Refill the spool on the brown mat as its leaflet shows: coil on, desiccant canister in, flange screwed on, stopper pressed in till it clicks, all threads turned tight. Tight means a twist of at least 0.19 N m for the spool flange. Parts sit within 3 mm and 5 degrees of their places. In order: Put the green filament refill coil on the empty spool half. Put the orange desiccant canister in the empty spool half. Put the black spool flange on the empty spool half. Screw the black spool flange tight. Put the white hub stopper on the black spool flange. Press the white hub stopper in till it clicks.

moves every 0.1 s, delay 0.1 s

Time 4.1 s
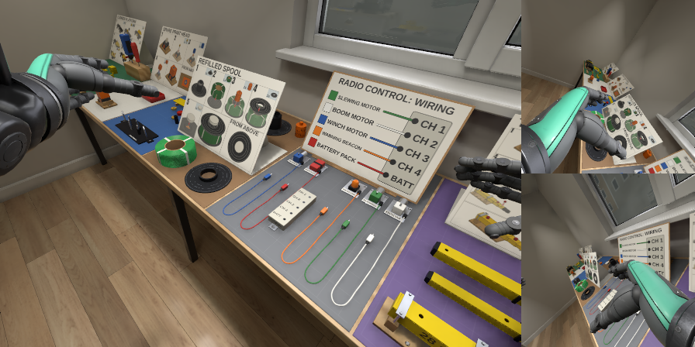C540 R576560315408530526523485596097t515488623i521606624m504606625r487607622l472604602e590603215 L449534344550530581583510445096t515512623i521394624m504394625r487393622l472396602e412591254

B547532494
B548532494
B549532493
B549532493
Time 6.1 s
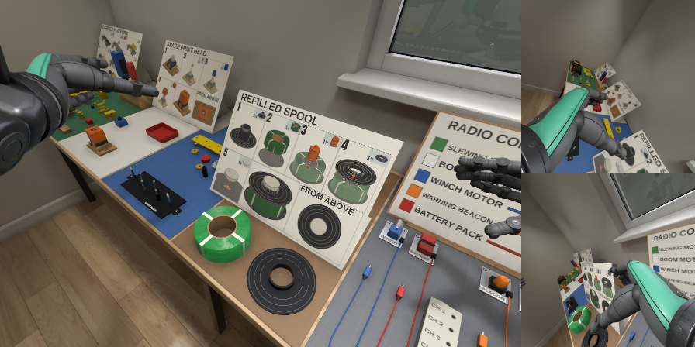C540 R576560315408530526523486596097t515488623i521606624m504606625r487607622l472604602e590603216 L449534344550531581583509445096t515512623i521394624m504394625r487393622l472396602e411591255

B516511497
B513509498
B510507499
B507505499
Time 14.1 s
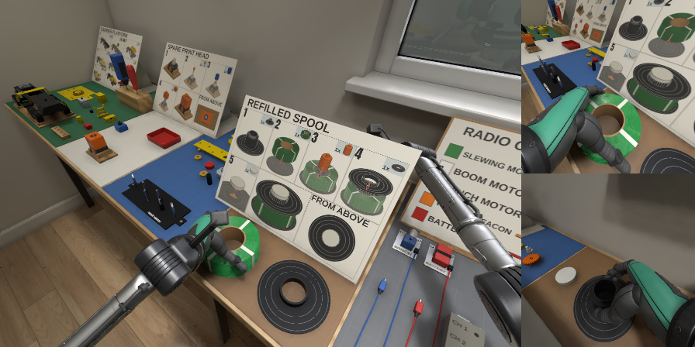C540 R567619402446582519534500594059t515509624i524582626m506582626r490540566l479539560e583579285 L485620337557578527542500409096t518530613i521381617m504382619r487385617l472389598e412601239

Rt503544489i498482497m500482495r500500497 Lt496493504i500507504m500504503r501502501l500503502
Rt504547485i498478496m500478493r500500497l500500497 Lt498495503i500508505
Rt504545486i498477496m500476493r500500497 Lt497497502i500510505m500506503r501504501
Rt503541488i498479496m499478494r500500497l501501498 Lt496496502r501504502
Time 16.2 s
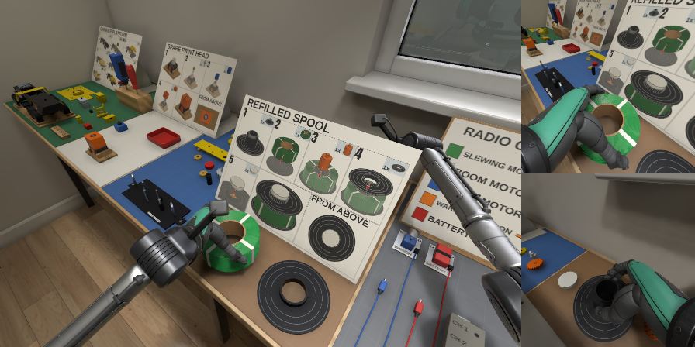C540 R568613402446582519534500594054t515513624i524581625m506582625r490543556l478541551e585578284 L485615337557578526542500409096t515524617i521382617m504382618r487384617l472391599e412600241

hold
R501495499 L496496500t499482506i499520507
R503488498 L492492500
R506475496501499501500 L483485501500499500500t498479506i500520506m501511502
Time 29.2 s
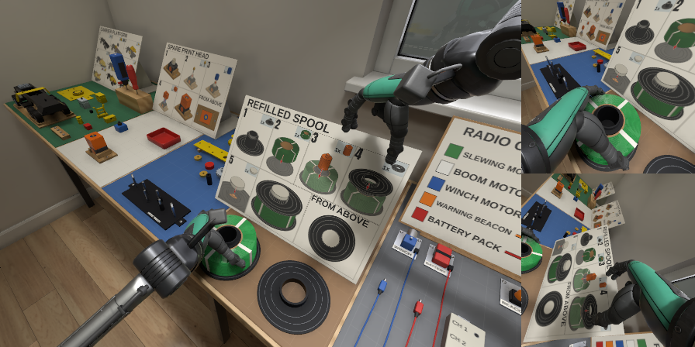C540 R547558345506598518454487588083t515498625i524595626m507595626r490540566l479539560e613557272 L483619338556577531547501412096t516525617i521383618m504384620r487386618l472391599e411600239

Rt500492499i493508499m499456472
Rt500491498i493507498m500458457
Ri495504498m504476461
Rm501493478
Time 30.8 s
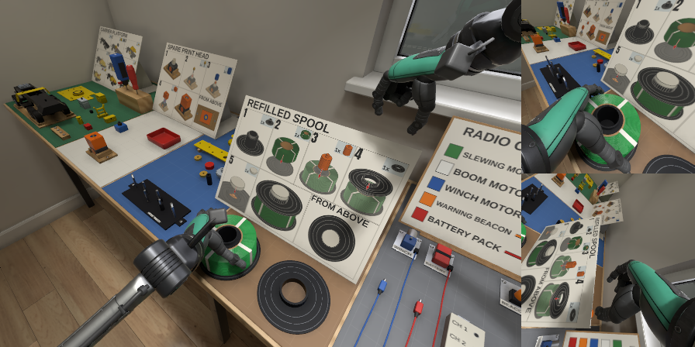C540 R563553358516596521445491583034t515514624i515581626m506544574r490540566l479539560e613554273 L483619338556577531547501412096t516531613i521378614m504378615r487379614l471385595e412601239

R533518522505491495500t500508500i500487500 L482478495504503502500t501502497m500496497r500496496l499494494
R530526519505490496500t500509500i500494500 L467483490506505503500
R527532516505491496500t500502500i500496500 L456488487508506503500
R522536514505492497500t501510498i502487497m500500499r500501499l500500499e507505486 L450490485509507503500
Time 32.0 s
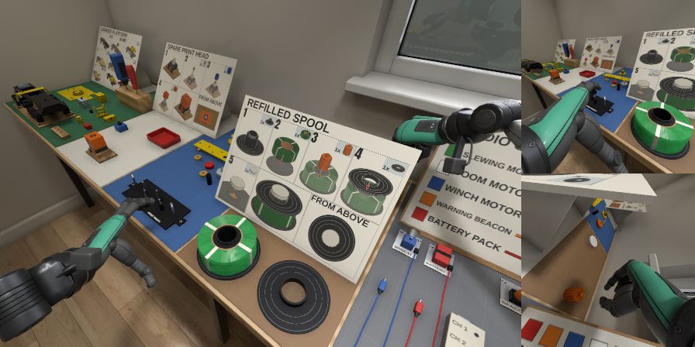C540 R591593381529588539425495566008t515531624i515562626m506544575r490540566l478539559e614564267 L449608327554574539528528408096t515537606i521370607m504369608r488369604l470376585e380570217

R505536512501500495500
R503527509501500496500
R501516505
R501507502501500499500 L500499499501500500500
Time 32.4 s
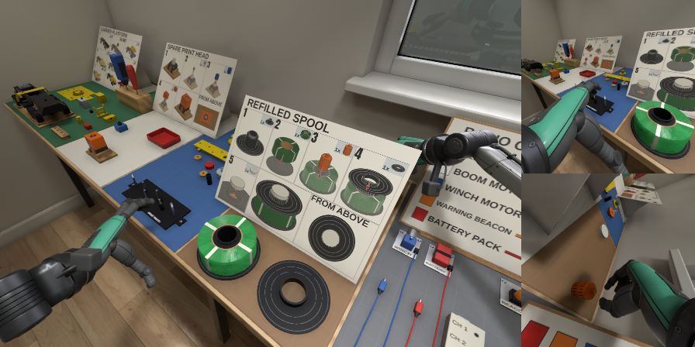C540 R593608386535585540425499566009t515530624i515563626m506544575r490540566l478539559e610569270 L449608327554574539528528408096t515537606i521370607m504369608r488369604l470376585e380570217

hold
R500500500 L500500500
hold
hold
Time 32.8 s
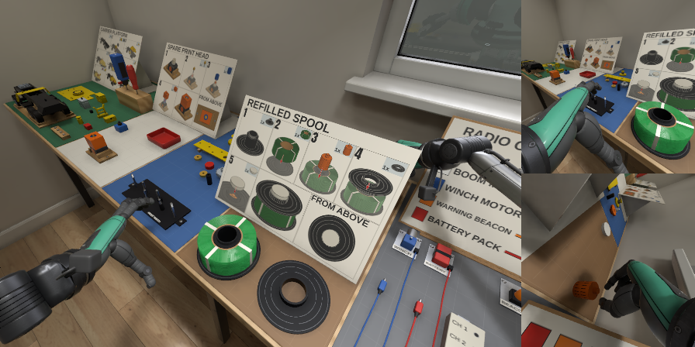C540 R593610386535584541425500566009t515530624i515563626m506544575r490540566l478539559e609570270 L449608327554574540528529408096t515537606i521370607m504369608r488369604l470376585e380571217

hold
R499506501
R498512502
R499514501
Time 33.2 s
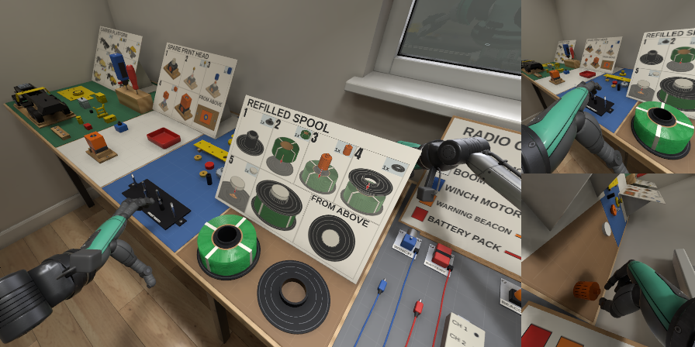C540 R593612387535584541425499566009t515530624i515563626m506544575r490540566l478539559e609570270 L449608328554574540528529408096t515537606i521370607m504369608r488369604l470376585e380571217

R500511500
R500507500
hold
R500501500
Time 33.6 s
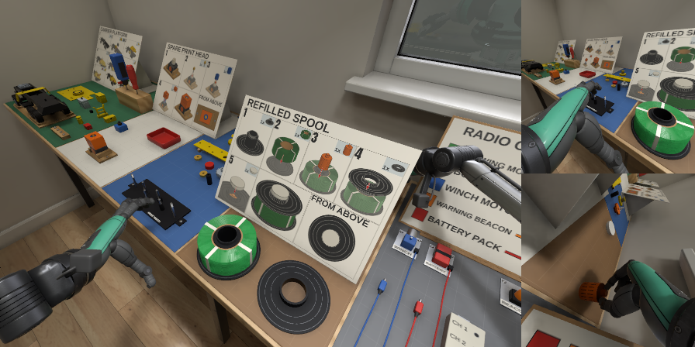C540 R593615387535584541425499566009t515530624i515563626m506544575r490540566l478539559e607572271 L449608327554574540528529408096t515537606i521370607m504369608r488369604l470376585e380571217

Ri500501499
Ri500502499
hold
hold
Ri500501501
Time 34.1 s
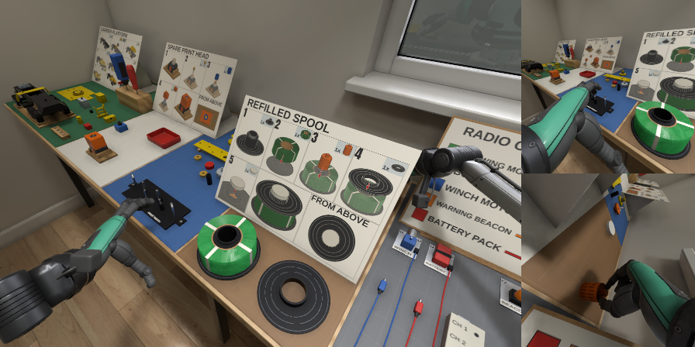C540 R593616387536584541425499566010t515529624i515564625m506544575r490540566l478539559e607572271 L449608327554574540528529408096t515537606i521370607m504369608r488369604l470376585e380571217

R500500499500498500500t500505500i500498501
R500500499500495500500
R501500499500495500500i500495500
Rt501504500i501494500
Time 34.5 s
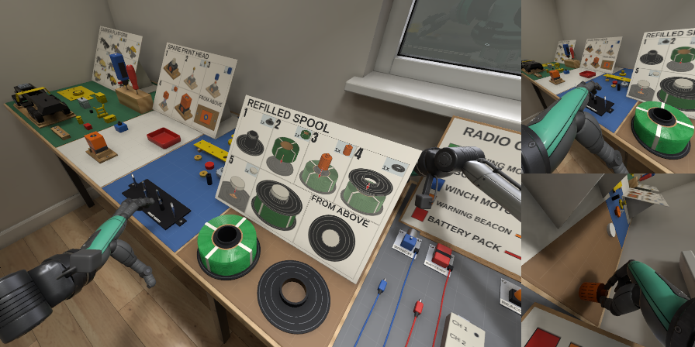C540 R593615387534584543422499563005t515533624i515563626m506543574r490540566l478539559e608572270 L449608328554574540528529408096t515537606i521370607m504369608r488369604l470376585e380571217

Rt500504500i501494500
Rt500501500i500497499
R500501500t500505498i501493497m500500499r500500499l501501499
R500499500t501509497i502489496m500500497r500500497l501501498
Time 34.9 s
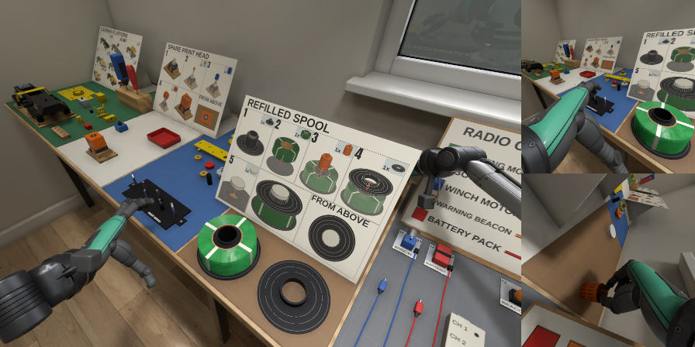C540 R593615387533584543421499562003t515534625i515560626m506543574r490540566l478539559e608571270 L449608328554574540528529408096t515537606i521370607m504369608r488369604l470376585e380571217

R500494500t501511496i502488496l501501497
R500490500t501509497i502490497m500500497r500500497
R500488500t501506498i501494498m500500497r500500497l500500498
R500490500t501505499i501495499m500500497r500500497l500500498
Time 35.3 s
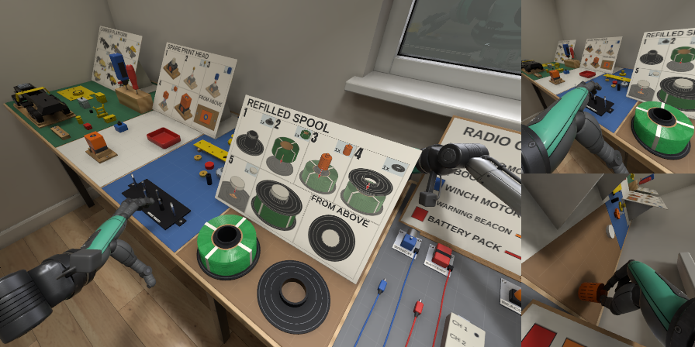C540 R593613387533584543421500562002t515535624i516559625m507544571r490540563l479540556e608571270 L449608327554574540528529408096t515537606i521370607m504369608r488369604l470376585e380571217

Rm500500497r500500497l500500498
Rm500500497r500501498l500501498
hold
hold
R498492498
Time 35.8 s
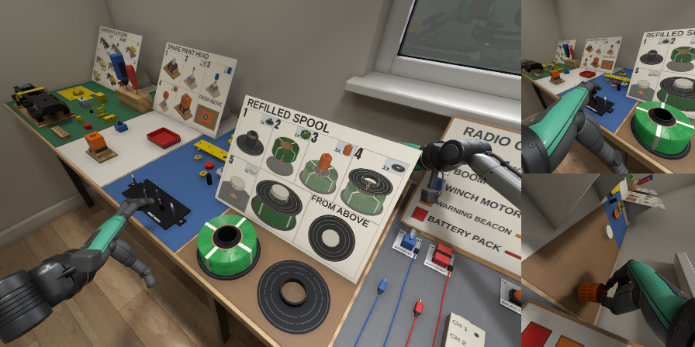C540 R593611387533584543421499562003t515534624i516559626m507544567r490541560l478541554e608570270 L449608327554574540528529408096t515537606i521370607m504369608r488369604l470376585e380571217

R496483496500499499500
R494469493500498499500
R491458491500498500500e510484498
R489450489500498500500t500506498r500501500
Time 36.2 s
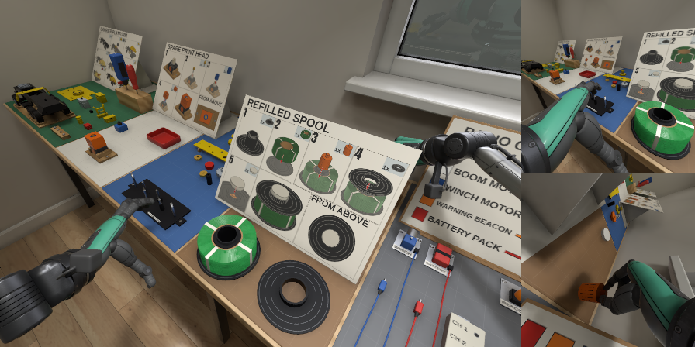C540 R591605385533584544421500561003t515534624i516559626m507544567r490541559l478541554e610568270 L449608327554574540528529408096t515537606i521370607m504369608r488369604l470376585e380571217

R488447489499498500500t500507498i500493498r500501499
R487445488499497500500t501508497i501492497m500501499l500500499
R487445488t501509497i501491497m500501498r500501498l500501498
R484446487500498500500t501510497i502490497m500500497
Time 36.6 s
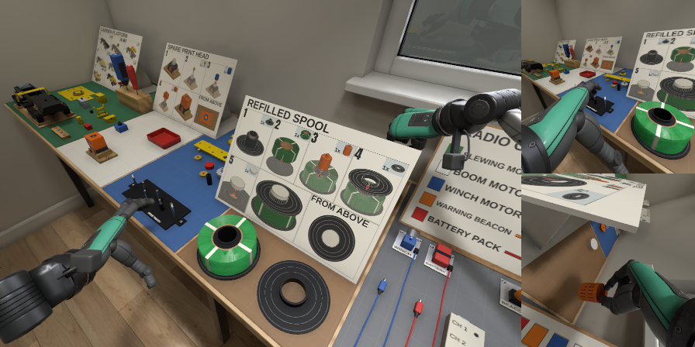C540 R586583381532584544419500558002t515535624i516559626m507544566r490542559l478541553e614561269 L449608328554574540528529408096t515537606i521370607m504369608r488369604l470376585e380571217

R482446487500497500500t501512496i502489496m500500497r499501498
R478448486499496499500
R475450486499496499500l500500499
R471453485500497499500t501507498i501492498
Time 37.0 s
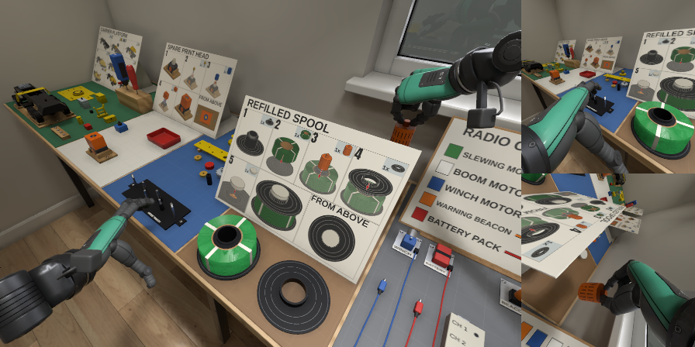C540 R579561375531584546416501555002t515535624i516559625m507545563r490543557l478542552e613556273 L449608328554574540528529408096t515537606i521370607m504369608r488369604l470376585e380571217

R468455484500497500500t500504499i500495499m500500501l501500500
R464459483500496500500m500500502r500499501l501499502
R461465483500496499500m500500503r500499502
R455481482501496501500
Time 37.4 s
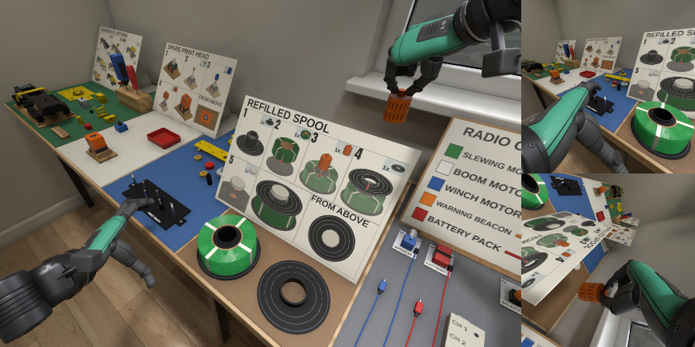C540 R565542368529583547414501550003t515535624i516560626m507545564r490543557l478541551e609551280 L449608328554574540528529408096t515537606i521370607m504369608r488369604l470376585e380571217

R450497482501496503500e491501509
R450512483501496504500
R452521484501496504500t501506499i501493498
R454528485501497502500t501505499i501495498l500500501
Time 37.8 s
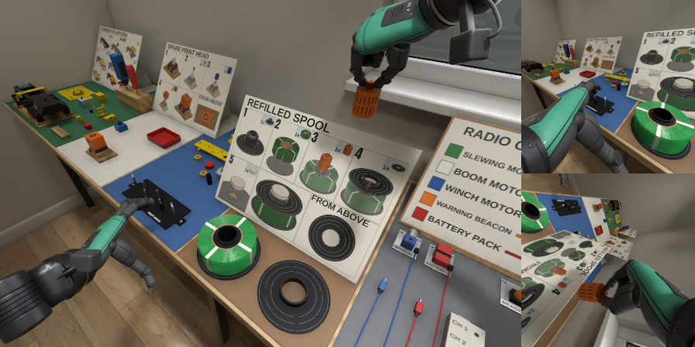C540 R545539361524583550411498545003t515535624i516560626m507545566r490542558l478541553e604550284 L449608327554574540528529408096t515537606i521370607m504369608r488369604l470376585e380571217

R455531484500497501500m500499501r500500501
R456532484
R457534484500498500500
R458535484500497499500
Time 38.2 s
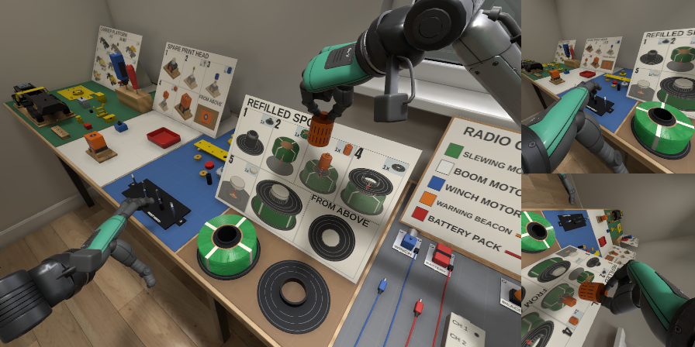C540 R526552354520584551409496542003t516534624i516559625m507544567r490542559l478541554e600557286 L449608327554574540528529408096t515537606i521370607m504369608r488369604l470376585e380571217

R458534484499497499500
R458534484499497500500
R458535485500498500500
R458535484500498499500
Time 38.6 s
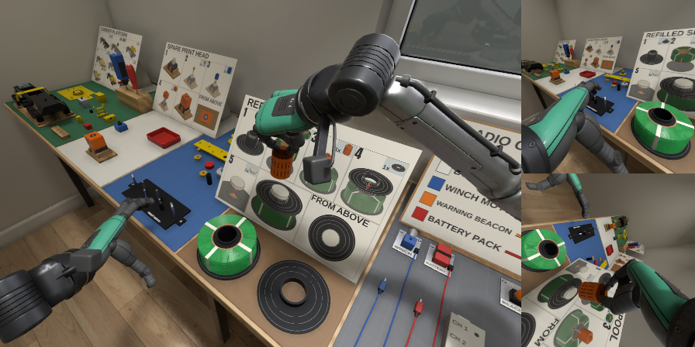C540 R508567348519584551408498538003t516534624i516559625m507544567r490542559l478541554e592564289 L449608327554574540528529408096t515537606i521370607m504369608r488369604l470376585e380571217

R458534484500497499500t500506498i501494499l501500500
R458534484500497500500i501495499
R460535485500498500500t500507498i501494498r500500499
R471536489500498500500t500507498i501492497m500501499l500500499
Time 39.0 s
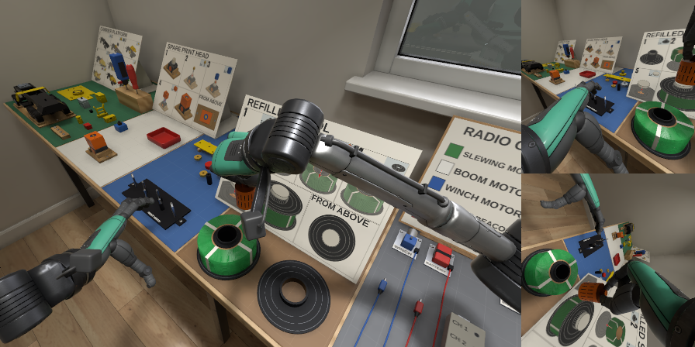C540 R491582341519584551406499535002t516535624i516560626m507544567r490542559l478541554e581571291 L449608327554574540528529408096t515537606i521370607m504369608r488369604l470376585e380571217

R483534493t500508497i501491497m500501498r500501498
R494526497t500510497i501490497m500501497r500501498l500501498
R499515499t500506498i500494498
R501507500500500500500t500505499i500495499m500499500l501500500
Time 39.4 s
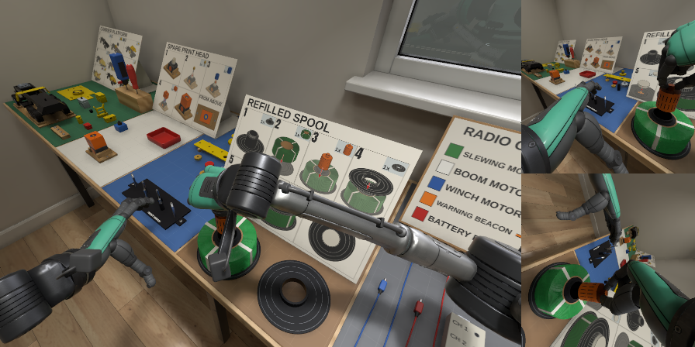C540 R482596338518584551406500533002t515535624i516559625m507545565r490543558l478541553e575577289 L449608327554574540528529408096t515537606i521370607m504369608r488369604l470376585e380571217

Ri501495499m500499502r500499501
R500501500t501505499l501499502
Rr500499502
hold
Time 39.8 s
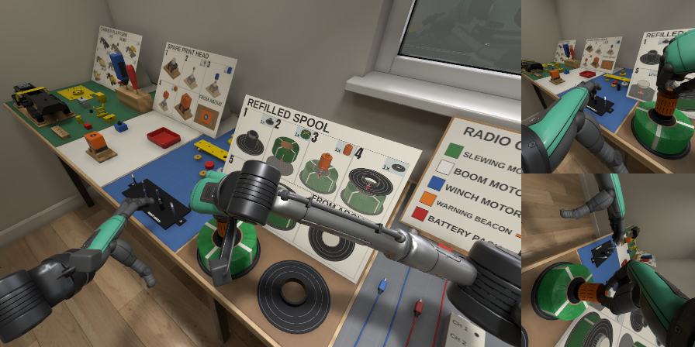C540 R482598338518584551406500533003t515535624i516560626m507544566r490542558l479541553e576578289 L449608327554574540528529408096t515537606i521370607m504369608r488369604l470376585e380571217

hold
R501502498501500502500
R501505497502500503500
R501507498502500502500
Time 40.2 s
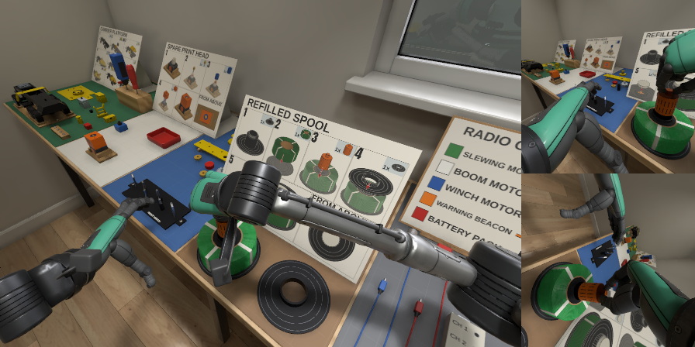C540 R482598338517584552406499533003t515535624i516560626m507544566r490541559l479540554e576578288 L449608327554574540528529408096t515537606i521370607m504369608r488369604l470376585e380571217

R500507499501500501500
R500507500
R500505500
R500504500t501506498m500500501
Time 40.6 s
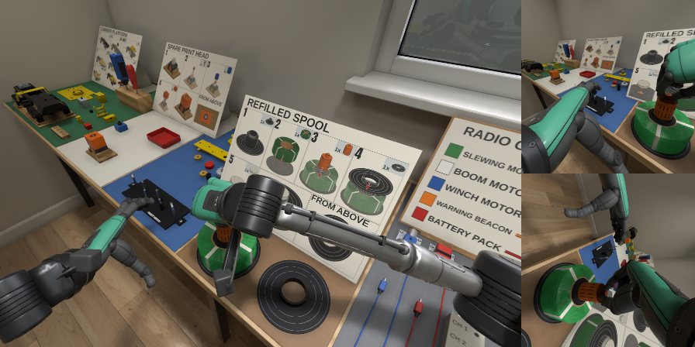C540 R482601337515583553406496533003t515535624i516560626m507544566r490541559l479540554e578580287 L449608327554574540528529408096t515537606i521370607m504369608r488369604l470376585e380571217

Rt502507498i501493498r500500499
Rt502508497i501491497m500500499r500501498l500501499
R500503499t503509497m500501498l500501498
Rt503511497i502489496r500501498
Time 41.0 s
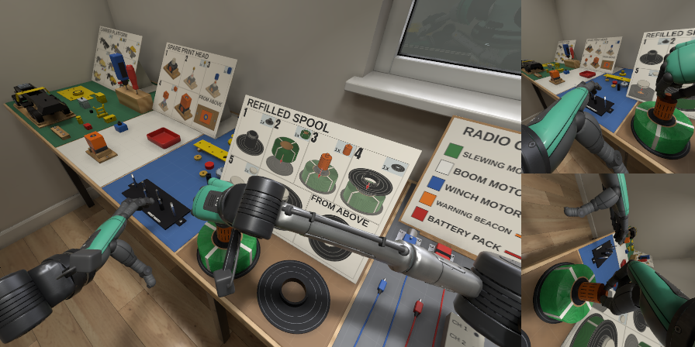C540 R482601338515583554406496533002t514535624i516559626m507544566r490542559l479541553e578580287 L449608327554574540528529408096t515537606i521370607m504369608r488369604l470376585e380571217

R500500499t503512497m500501498r500501498
R500496499l500501499
R500495499501500499500t503511497e500495503
R500495499502500499500t502509497i501491497m500500499
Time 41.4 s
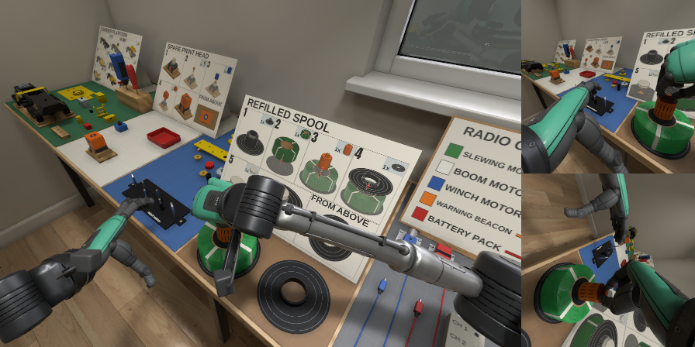C540 R482601337515583553406496533002t515535624i516559625m507545564r490543557l478542552e578580287 L449608327554574540528529408096t515537606i521370607m504369608r488369604l470376585e380571217

R500497499502500499500t501506498i501494498
Rt501505499i501495499m499499501r500499501l501499501
Rm499499502r500499502l501499502
Rm500499503
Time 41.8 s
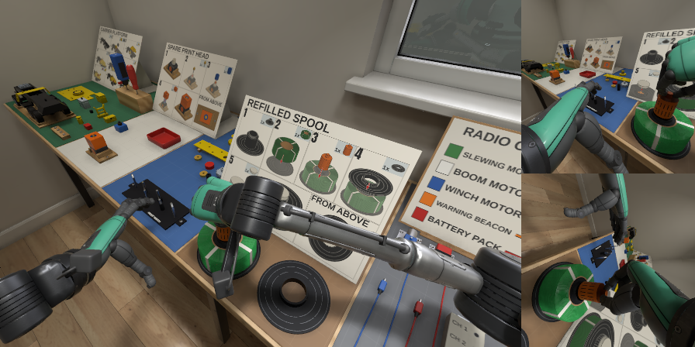C540 R482600337516582555406496533003t516535624i516560626m507545563r490543556l478542551e578579287 L449608327554574540528529408096t515537606i521370607m504369608r488369604l470376585e380571217

Rr500500502
hold
hold
R501501501
R502502501
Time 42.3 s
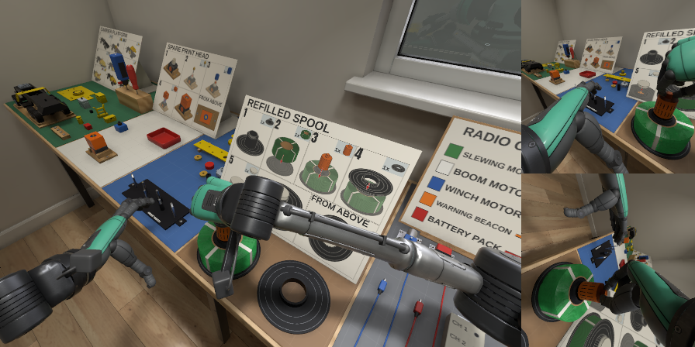C540 R482600337516582555406496533003t516535625i516560626m507544566r490542559l479541553e578579287 L449608327554574540528529408096t515537606i521370607m504369608r488369604l470376585e380571217

R502503501
R500504500
R500505500
R500505499
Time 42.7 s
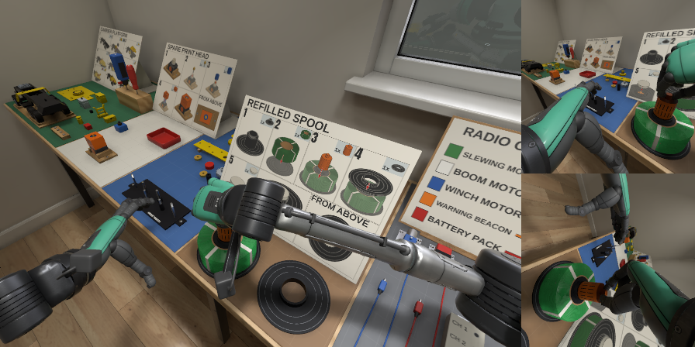C540 R483601338516582555406496533002t516535624i516560626m507544566r490542559l479541553e578579287 L449608328554574540528529408096t515537606i521370607m504369608r488369604l470376585e380571217

R501505500t501506498i501493498 L500500500
Rt501507497i501492497r500500499
Rt501508497i501491497m500501499r500500498l500500499
Rt501510497i501490497m500501498
Rt502511497i502489497r499501498l500500498
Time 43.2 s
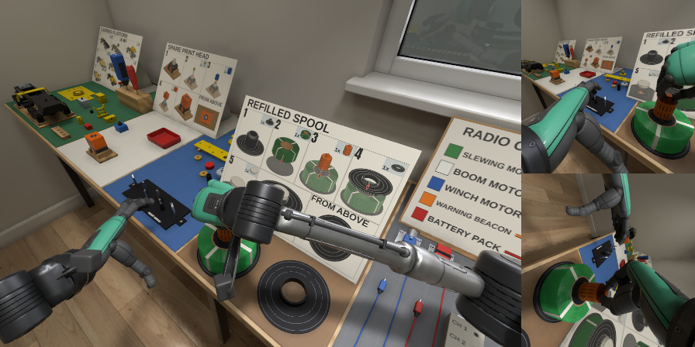C540 R482601337516581556406496533003t515535624i516559625m507545565r490542558l478541552e578580287 L449608328554574540528529408096t515537606i521370607m504369608r488369604l470376585e380571217

R501501500m500500498
R500499499l500501499
R500498499t501511497i502488496r500500499
R500497499t500509497i501490496
Rt500506498i500494498
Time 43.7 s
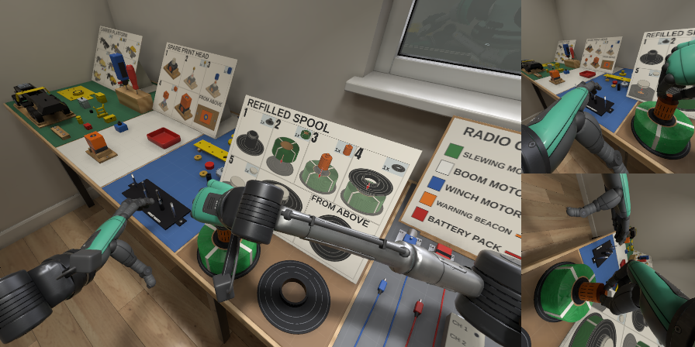C540 R483601337516582555406496533002t516535624i516559626m507545563r490543556l478542551e578579287 L449608327554574540528529408096t515537606i521370607m504369608r488369604l470376585e380571217

Rt500505499i500495499m500500501r500499501l501499501
Rm500499502r500499502l501499502
Rm500499503r500499502
Rr500500502l500499502
